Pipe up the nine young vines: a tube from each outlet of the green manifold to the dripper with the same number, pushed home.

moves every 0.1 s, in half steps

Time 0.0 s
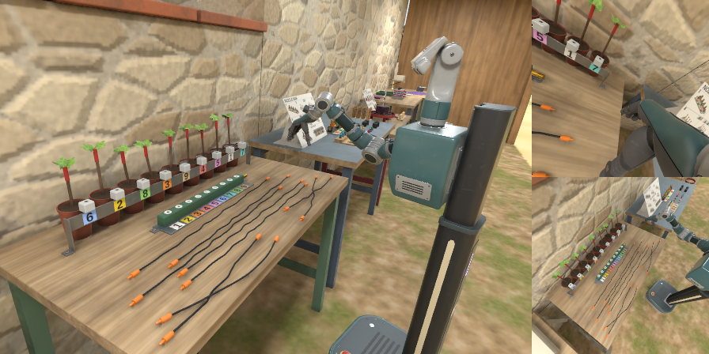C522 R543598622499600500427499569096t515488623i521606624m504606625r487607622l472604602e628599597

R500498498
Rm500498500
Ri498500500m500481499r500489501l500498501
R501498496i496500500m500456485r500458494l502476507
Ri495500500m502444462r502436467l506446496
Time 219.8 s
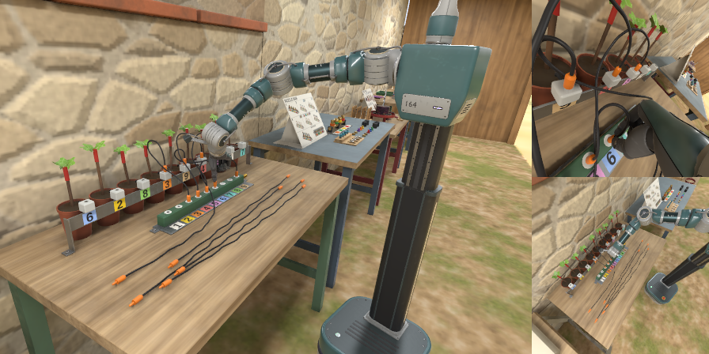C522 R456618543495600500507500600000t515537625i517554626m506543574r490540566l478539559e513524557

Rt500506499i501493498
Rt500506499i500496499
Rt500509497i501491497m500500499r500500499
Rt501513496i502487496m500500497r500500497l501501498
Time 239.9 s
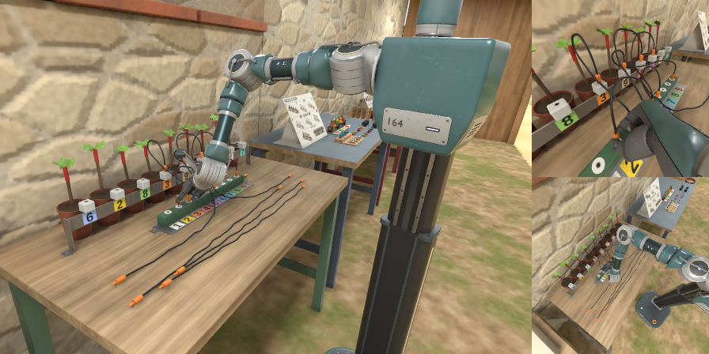C522 R432621499438578504507500600001t515535624i516558626m506545563r490543556l478542551e485516508

R502506500
R502508500
R504506501
R504504501
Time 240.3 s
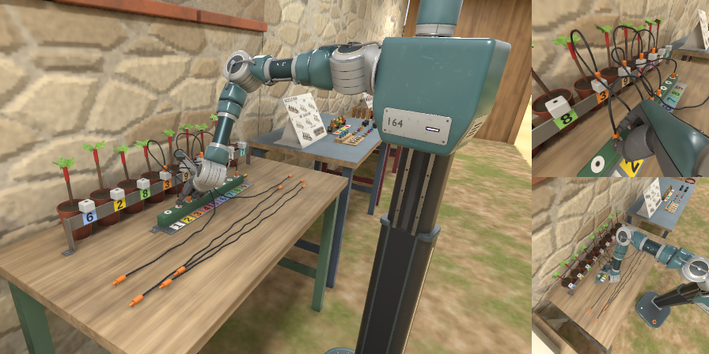C522 R432622499438578504507500600001t515535624i516558626m506545563r490543556l478542551e485517507

hold
R502502500
Rt501512496i501488496
Rt501513496i502486496
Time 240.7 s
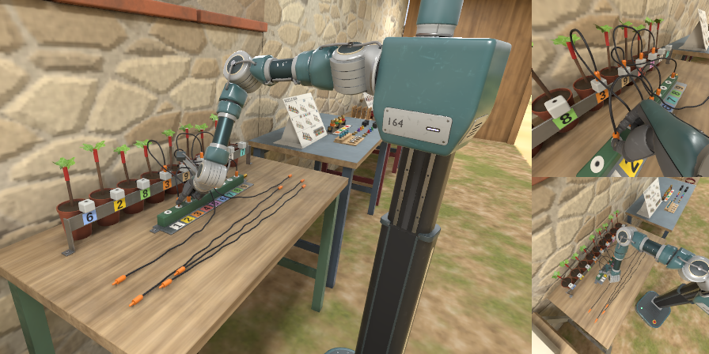C522 R432623499438578504507500600001t515535624i516558626m506545563r490543556l478542551e485518507

Rt502517494i503482493
R502500498t503525490i505474489r499500501
R503502495t503530487i505470485
R503504495t503531486
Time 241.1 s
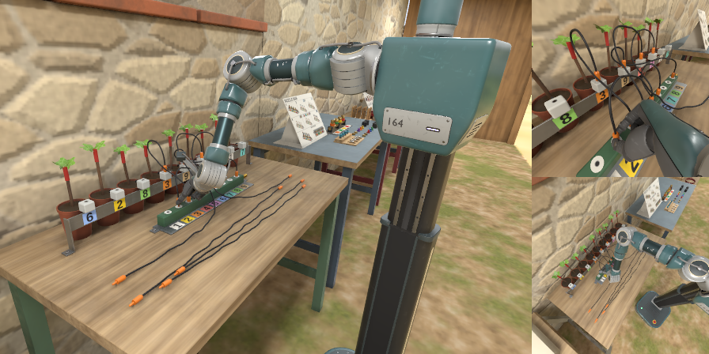C522 R432623499438578505507500600000t515536624i516557626m506545563r490543556l478542551e484518506

R505508497t504530486r500500499
R504510497m500500499r500500499
R504512497
R504510497
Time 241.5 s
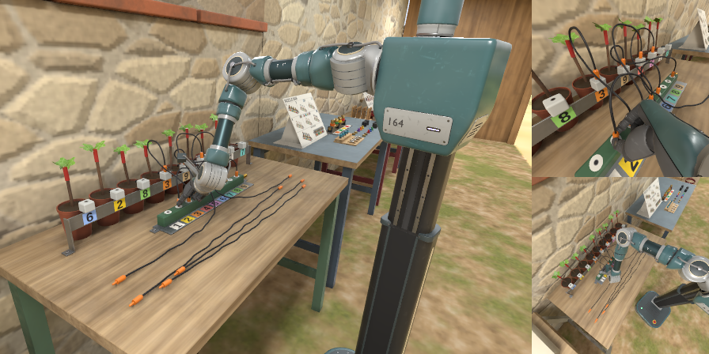C522 R433624499437578505507500600000t515536624i517557626m507545563r490543556l478542551e484518506

hold
R502502498
R500496498
hold
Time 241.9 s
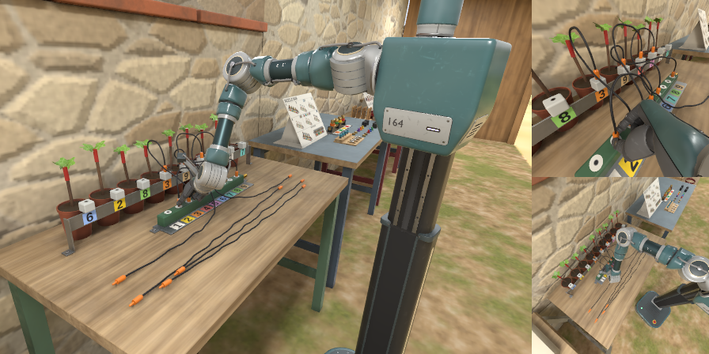C522 R432624499438578504507500600000t515536624i517557626m507545562r490543556l478542551e484518506

hold
Rt504526489i505472487
Rt504529487i505470485
Rt502520492i503479491
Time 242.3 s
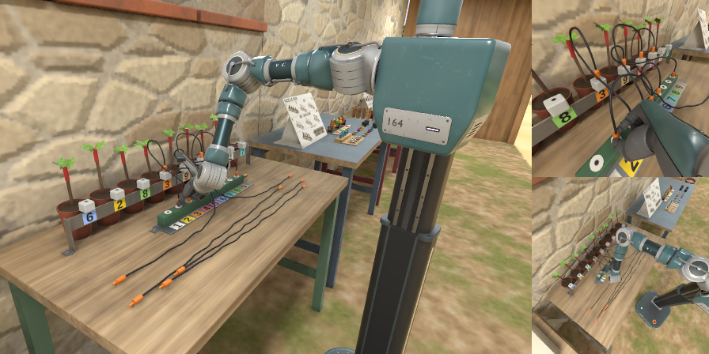C522 R432623499438578504507500600000t514536624i516557626m507545562r490543556l478542551e484518506

R502498498500500498500t501507498i502493498
R502496498t500499500i499500500
R500494502499500496500t500498500i495501499
R500494502498500492500t501498500i498501499
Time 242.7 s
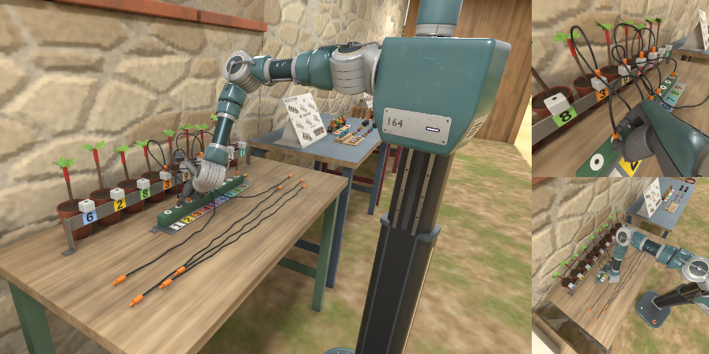C522 R432623498439579504507500600002t513535624i517559627m507545562r490543556l478542551e484518506

R498488500499500478500t501498500i499502499
R494480501498500462500t501495500i499506500m500500502r500499501l500499501
R491476504497500447500t501493500i498506500r500500503
R491476504496500440500t501496500i499504499m500499507r500499504l501498505
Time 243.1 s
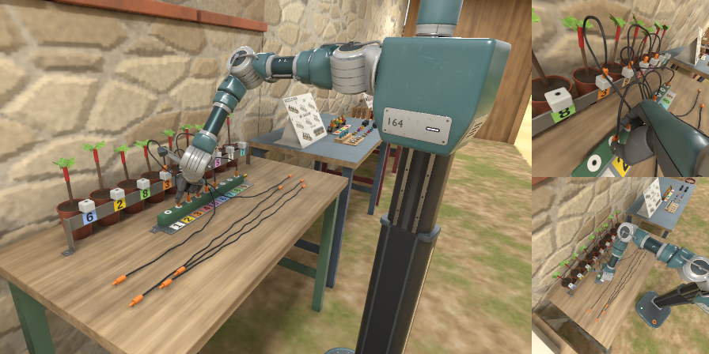C522 R432620499466594503507500600011t515529624i515565626m507545564r490543558l478541552e486515509

R490482502494500442500t500499500i499501499m500497506r500497505l501499503
R492488500496500450500t500501500i500499499m500499507r500498506l501499505
R498494498498500470500i500499500m500501504l501500504
R502496498m500501504r500500504
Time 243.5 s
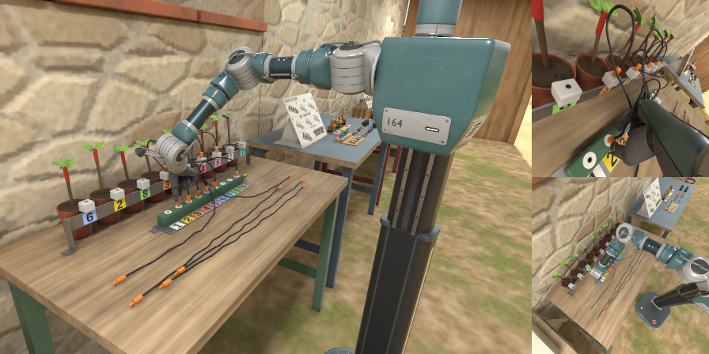C522 R431618499495600500508500600010t515529624i515565625m507544572r490540564l479539558e485515507

Rl500500502
hold
Rl500500501
Rm500500501
Rt500504500i500495500
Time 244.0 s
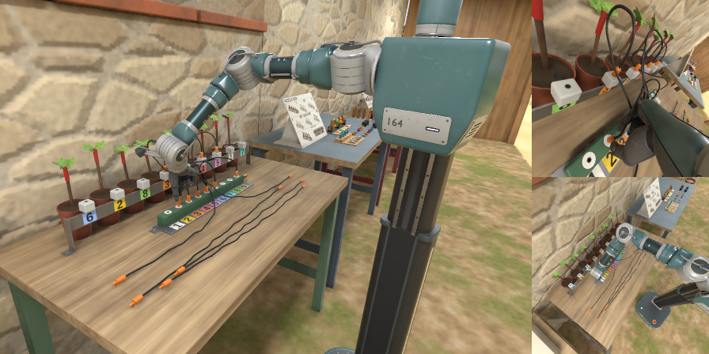C522 R431618499494600500507500600010t515529624i515564625m507543574r490540566l478539559e485515507

R502500500
R502500498t500504500i500495500
Rt500504500i500495500
Rt500504500i500495500
